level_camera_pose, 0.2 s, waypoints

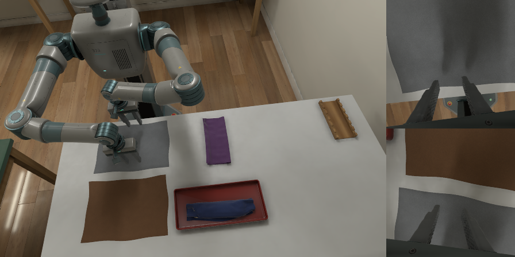R -334 1012 439, 10 100 1, -99 10 -9, 48. L -352 1012 641, 9 100 1, -99 9 -9, 50. Base. Camera 1934, -5 86 51, 100 6 0
R417753360510600501401510491048 L412753410509600501401509491050 B500500500

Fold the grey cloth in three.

R426760361500600500400500491052 L422760411502600500400502491050 B500499500
